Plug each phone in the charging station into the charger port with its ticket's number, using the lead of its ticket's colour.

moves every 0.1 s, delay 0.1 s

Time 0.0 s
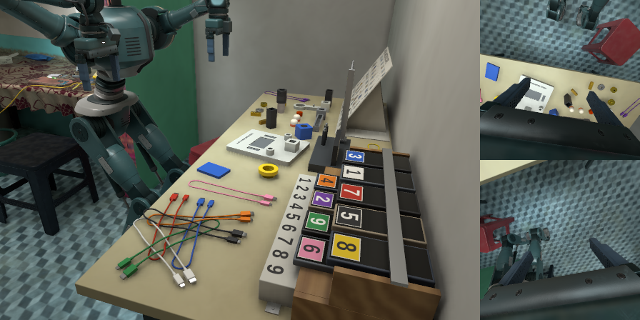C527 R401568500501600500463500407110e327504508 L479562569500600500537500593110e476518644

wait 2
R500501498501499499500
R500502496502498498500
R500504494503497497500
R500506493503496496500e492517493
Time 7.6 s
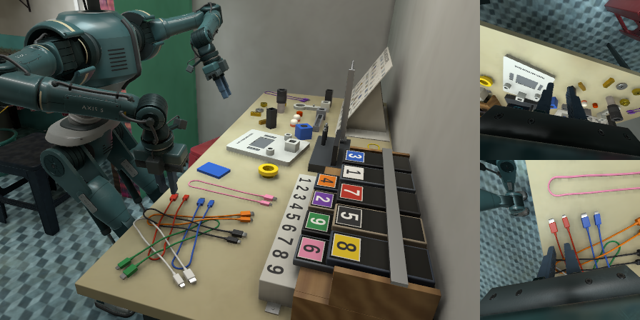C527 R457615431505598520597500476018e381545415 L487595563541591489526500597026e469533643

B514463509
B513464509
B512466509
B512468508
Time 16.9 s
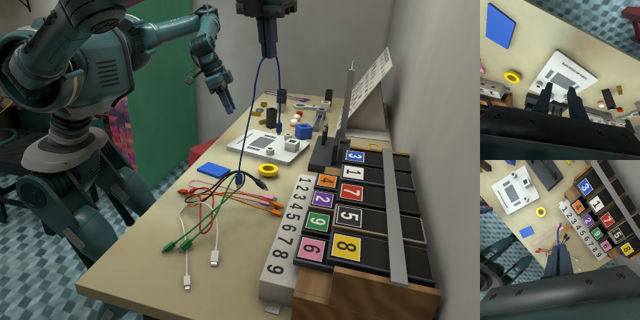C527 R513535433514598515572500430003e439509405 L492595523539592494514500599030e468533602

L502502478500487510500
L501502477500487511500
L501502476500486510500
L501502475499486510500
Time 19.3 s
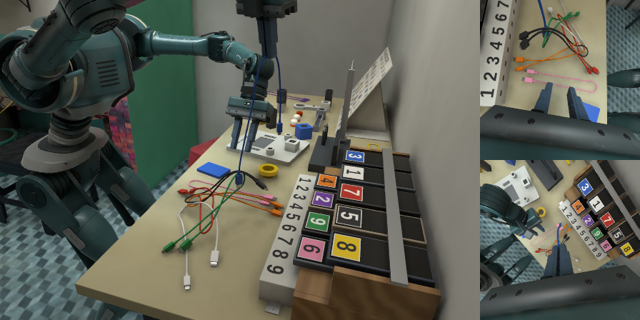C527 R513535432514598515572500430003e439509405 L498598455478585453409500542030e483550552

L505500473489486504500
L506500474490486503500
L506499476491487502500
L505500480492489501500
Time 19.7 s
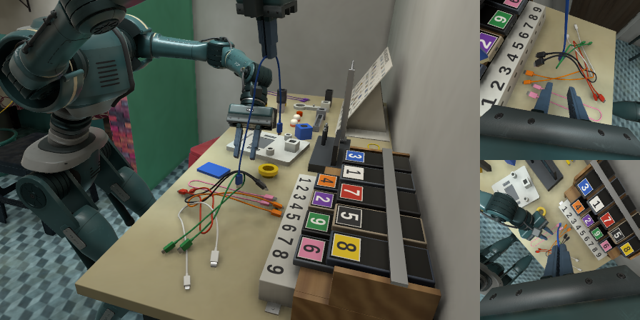C527 R513535432514598515572500430003e439509405 L500598443485575436403500523030e483554550

L503500485494492500500
L501500492497496500500
hold
hold
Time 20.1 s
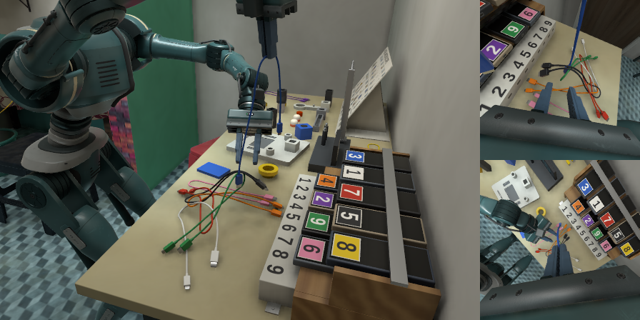C527 R513535432514598515572500430003e439509405 L501598438491571430401500513030e482556548

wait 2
L499507492500500500492
L498514484
L497517482
L497515485
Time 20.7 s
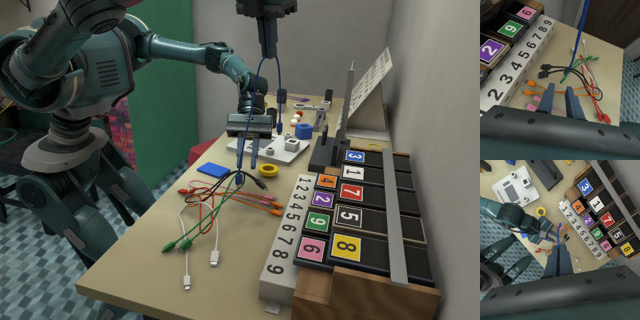C527 R513535433514598515572500430003e439509405 L501600436491570430401500513022e482558545

L498511489
L499507493
hold
hold
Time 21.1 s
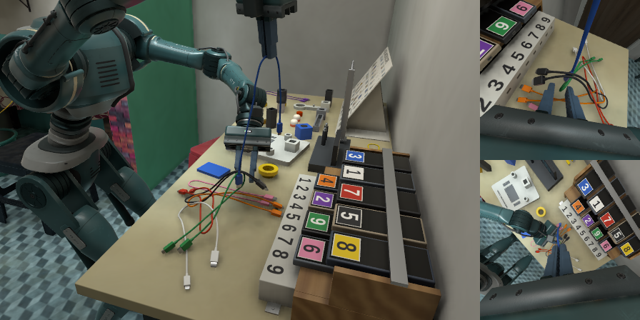C527 R513535432514598515572500430003e439509405 L500606429491571430401500513022e480561539

L500500500500500500478
hold
hold
hold
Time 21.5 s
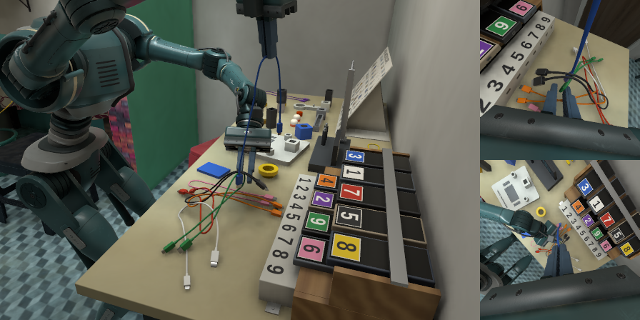C527 R513535432514598515572500430003e439509405 L500606429491571430401500513008e480561539

hold
hold
hold
hold
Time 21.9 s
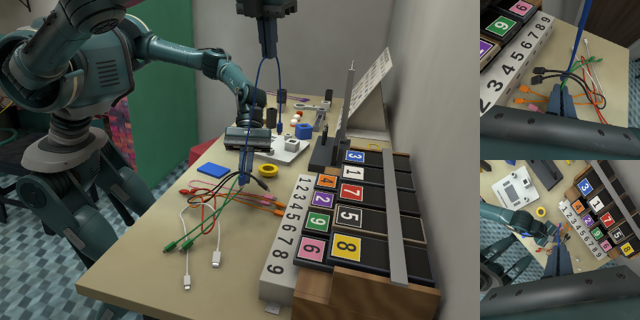C527 R513535432514598515572500430003e439509405 L500606429491571430401500513003e480561539

R500501492 L499497503
R499502484 L497495506
R499502476 L496494509
R499501471 L496494511
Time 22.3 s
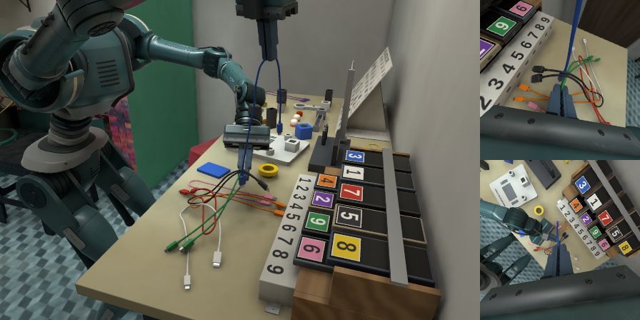C527 R513535428514598515572500430003e438510404 L499605431491571430401500513003e481560541

R499499469 L496496511
R498497468 L497497510
R498494468 L498498508e502495509
R498492470 L498499506
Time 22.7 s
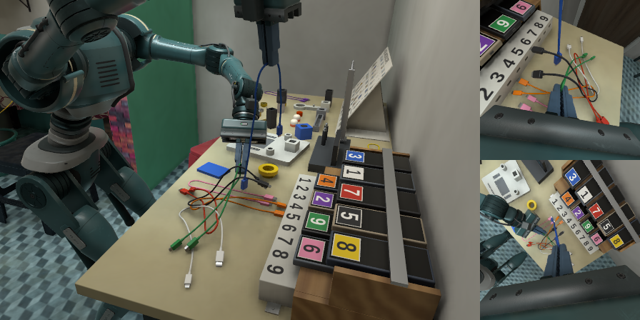C527 R512535414514598516572501430003e437512400 L498603436491571430401500513003e482559546

R498488474
R498485478
R498486485499500500500
R498490491
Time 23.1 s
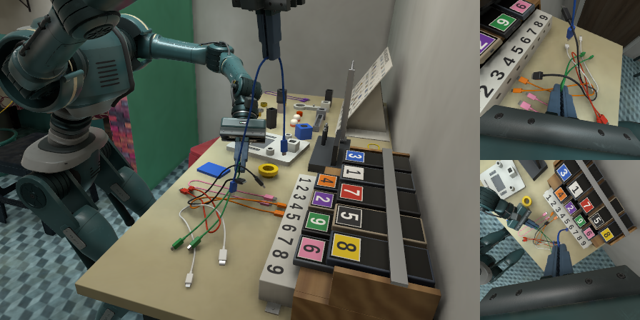C527 R511529403514598515572500430003e437511402 L497603437491571430401500513003e482557548

R499494496
hold
hold
hold
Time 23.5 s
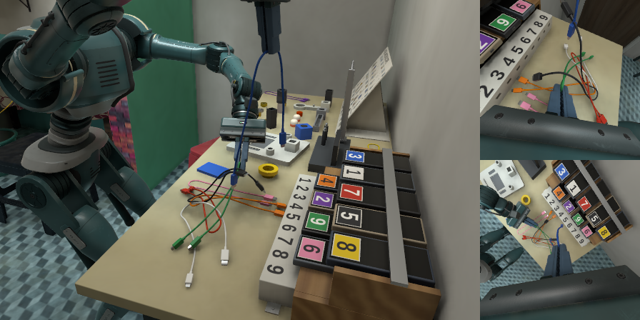C527 R511527401514598515572500430003e438510404 L497603437491571430401500513003e482557548

hold
hold
hold
hold
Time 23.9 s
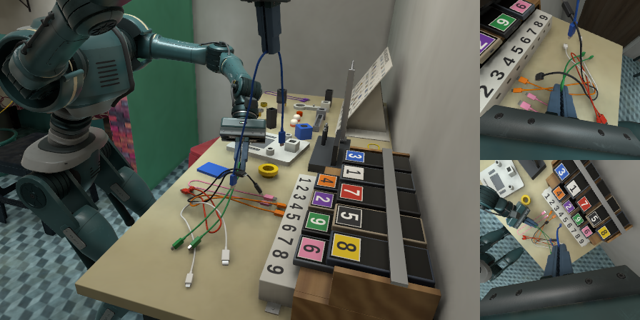C527 R511527402514598515572500430003e438510404 L497603437491571430401500513003e482557548

hold
hold
hold
hold
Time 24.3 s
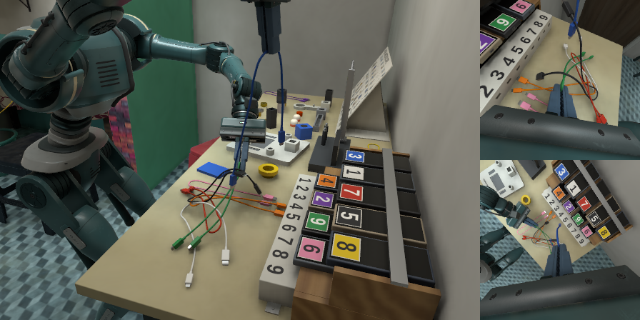C527 R511527402514598515572500430003e438510404 L497603437491571430401500513003e482557548

hold
hold
R499508500e494501492
R497517499e488505482
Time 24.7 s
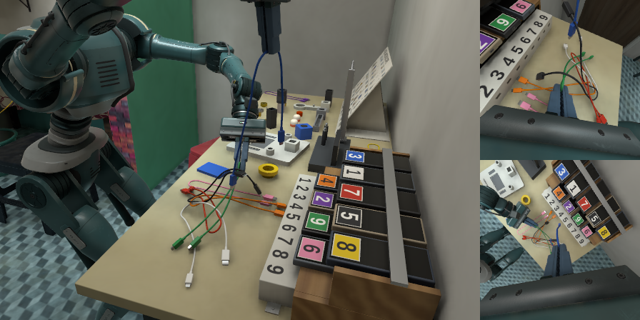C527 R511527402515598515572500430003e438510404 L497603437491571430401500513003e482557548

R495524498e486511477
R494529498e486512477
R493532498
R493532497
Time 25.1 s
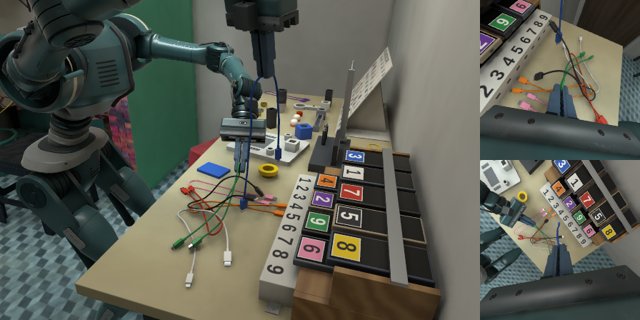C527 R509539401514598515572500430003e433513395 L497603437491571430401500513003e482557548

R493532495
R492532494
R491531492
R490528489
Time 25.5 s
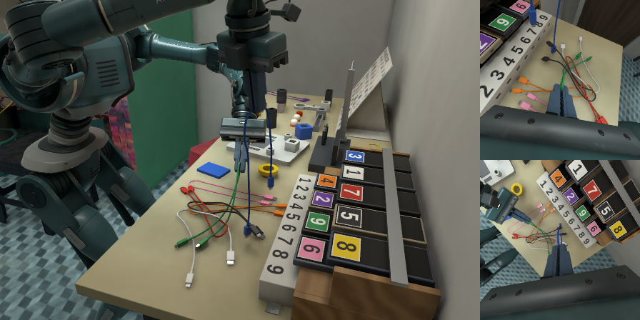C527 R506553399514598515572500430003e427520387 L497603437491571430401500513003e482557548

R488520483
R486512476e483504489
R486503472e484502491
R486496471e486503492
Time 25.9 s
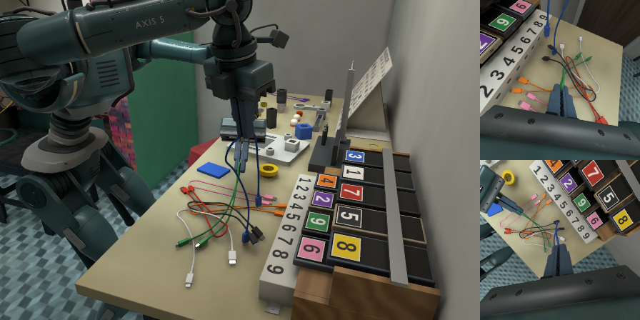C527 R500561390514598515572500430003e421524381 L497603437491571430401500513003e482557548

R486492470e488502494
R486489471e490499496
R487484474
R489479477
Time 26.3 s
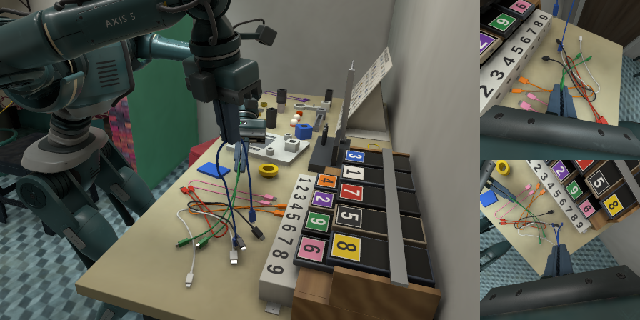C527 R495558379514598515572500430003e416525378 L497603437491571430401500513003e482557548

R491474482
R493472486
R495471490
R497473494
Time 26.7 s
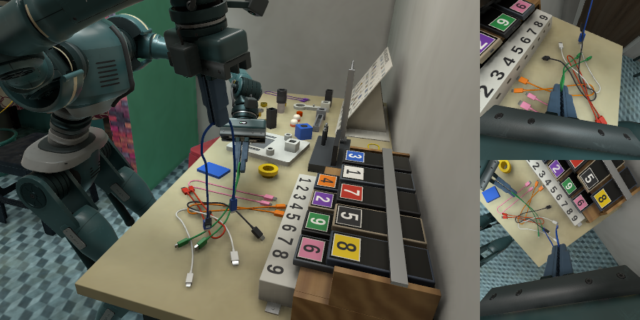C527 R490546370514598515572500430003e415522379 L497603437491571430401500513003e482557548

R499478498
R500485500
R500492500
hold
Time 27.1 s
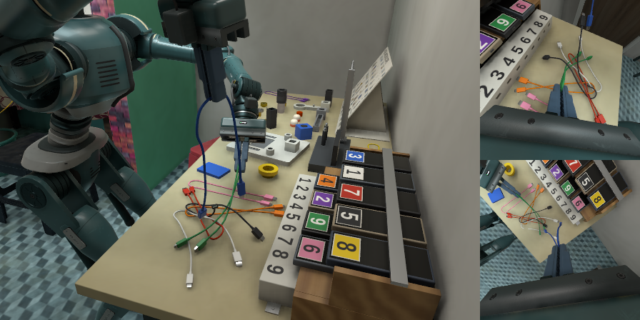C527 R490537369514598515572500430003e418518382 L497603437491571430401500513003e482557548

hold
hold
hold
hold
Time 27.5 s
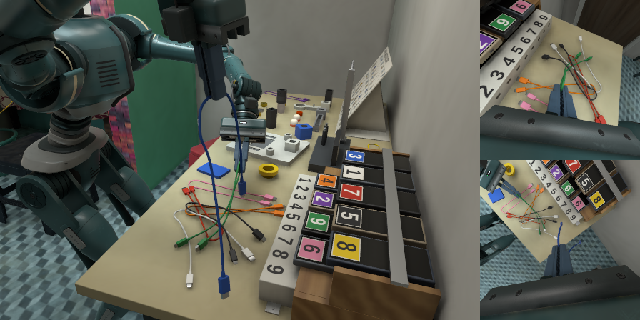C527 R490537369514598515572500430003e419517382 L497603437491571430401500513003e482557548

hold
hold
hold
hold
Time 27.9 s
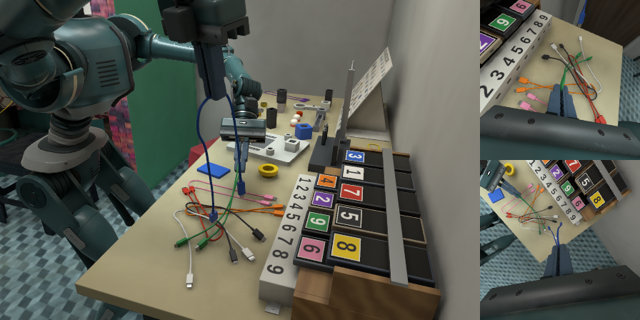C527 R490537369514598515572500430003e419517382 L497603437491571430401500513003e482557548

hold
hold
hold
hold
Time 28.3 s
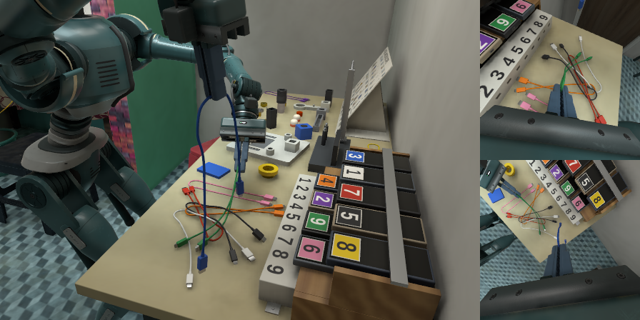C527 R490537369514598515572500430003e419517382 L497603437491571430401500513003e482557548

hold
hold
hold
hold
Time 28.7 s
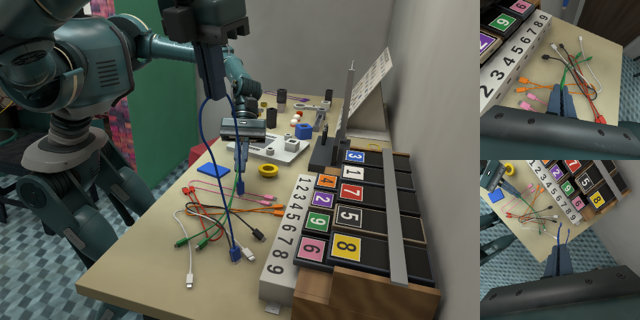C527 R490537369514598515572500430003e419517382 L497603437491571430401500513003e482557548

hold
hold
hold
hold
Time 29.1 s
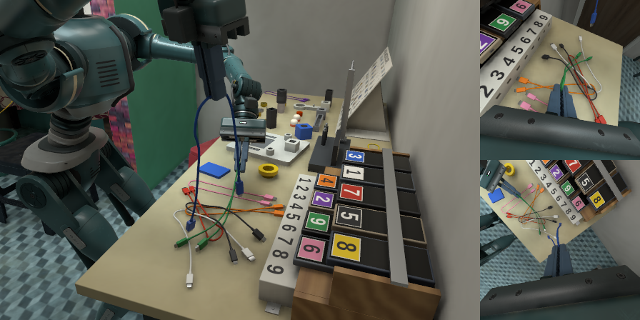C527 R490537369514598515572500430003e419517382 L497603437491571430401500513003e482557548

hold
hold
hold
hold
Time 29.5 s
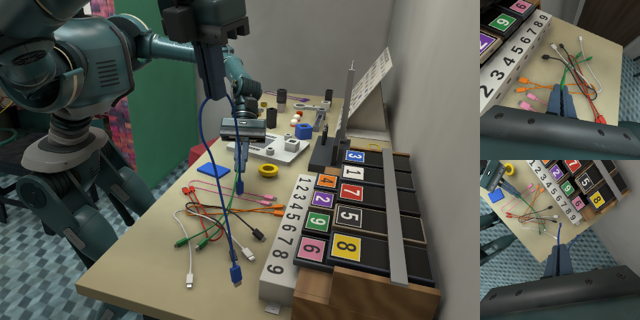C527 R490537369514598515572500430003e419517382 L497603437491571430401500513003e482557548

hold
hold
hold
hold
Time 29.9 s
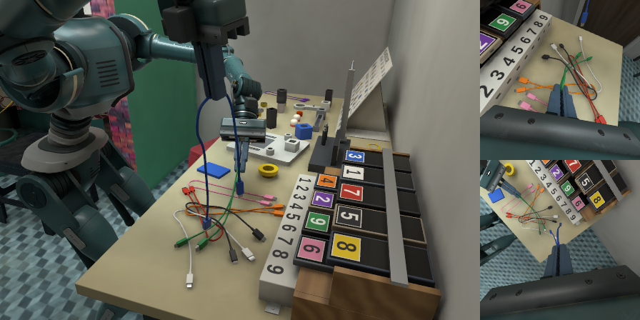C527 R490537369514598515572500430003e419517382 L497603437491571430401500513003e482557548

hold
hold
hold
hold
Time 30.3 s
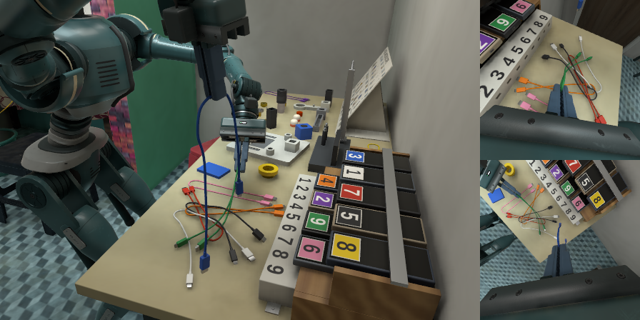C527 R490537369514598515572500430003e419517382 L497603437491571430401500513003e482557548

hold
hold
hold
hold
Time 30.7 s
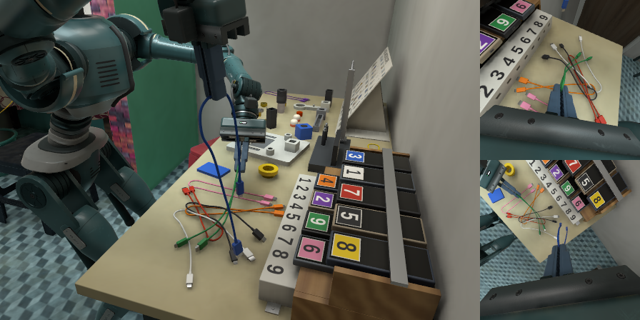C527 R490537369514598515572500430003e419517382 L497603437491571430401500513003e482557548

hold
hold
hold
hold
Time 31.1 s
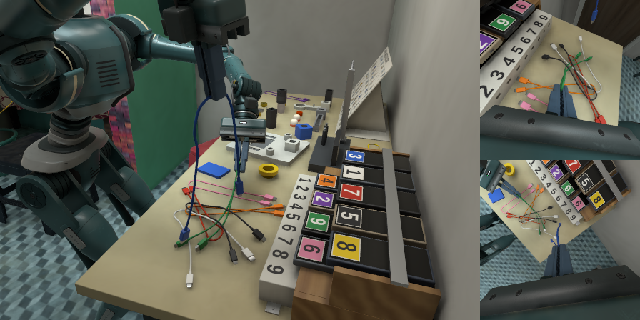C527 R490537369514598515572500430003e419517382 L497603437491571430401500513003e482557548

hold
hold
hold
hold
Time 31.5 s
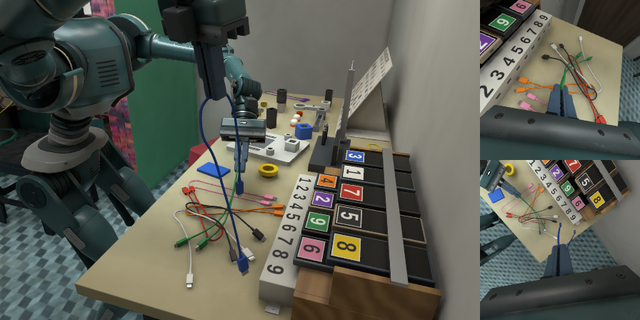C527 R490537369514598515572500430003e419517382 L497603437491571430401500513003e482557548

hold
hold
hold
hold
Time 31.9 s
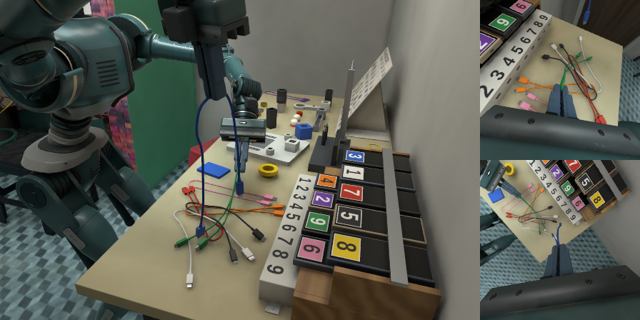C527 R490537369514598515572500430003e419517382 L497603437491571430401500513003e482557548

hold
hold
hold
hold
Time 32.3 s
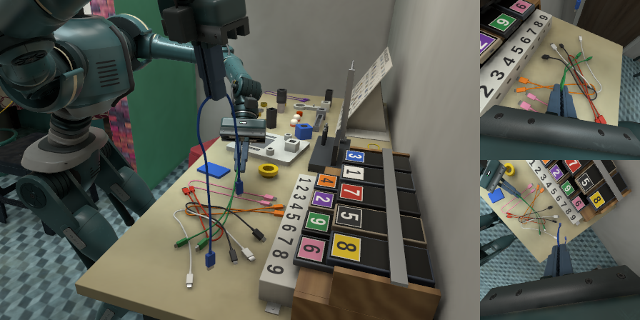C527 R490537369514598515572500430003e419517382 L497603437491571430401500513003e482557548

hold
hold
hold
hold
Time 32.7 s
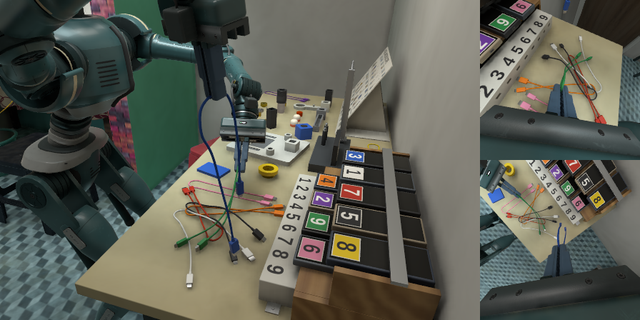C527 R490537369514598515572500430003e419517382 L497603437491571430401500513003e482557548

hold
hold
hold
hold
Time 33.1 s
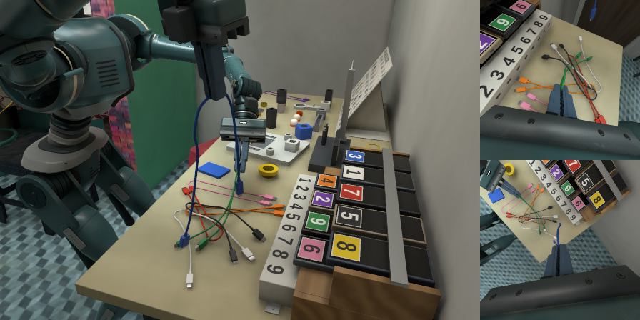C527 R490537369514598515572500430003e419517382 L497603437491571430401500513003e482557548

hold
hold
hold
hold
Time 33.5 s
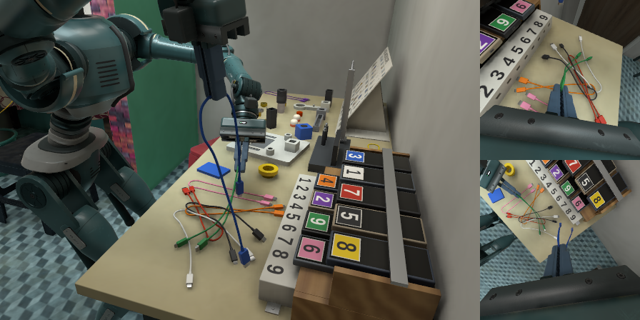C527 R490537369514598515572500430003e419517382 L497603437491571430401500513003e482557548

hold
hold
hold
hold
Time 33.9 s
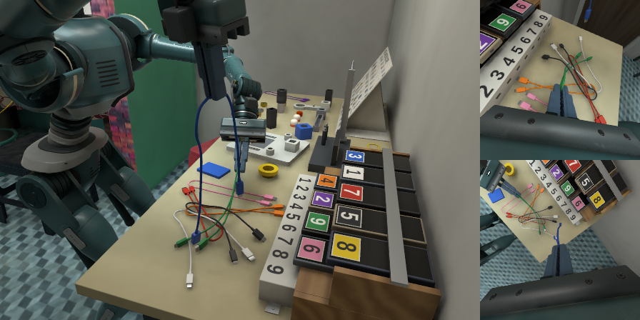C527 R490537369514598515572500430003e419517382 L497603437491571430401500513003e482557548

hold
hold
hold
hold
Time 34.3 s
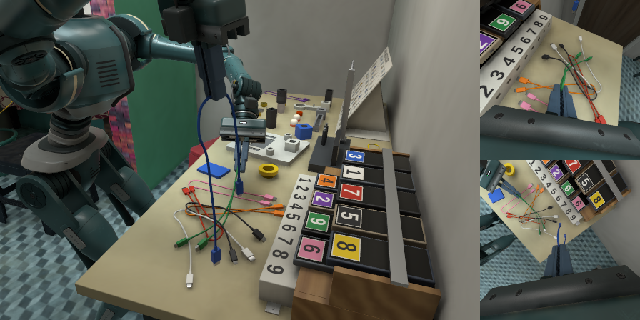C527 R490537369514598515572500430003e419517382 L497603437491571430401500513003e482557548

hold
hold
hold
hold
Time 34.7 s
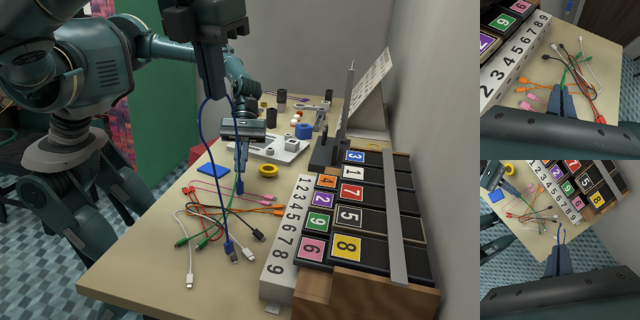C527 R490537369514598515572500430003e419517382 L497603437491571430401500513003e482557548

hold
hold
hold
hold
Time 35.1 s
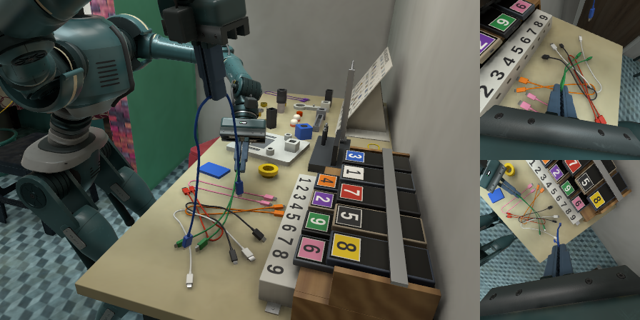C527 R490537369514598515572500430003e419517382 L497603437491571430401500513003e482557548

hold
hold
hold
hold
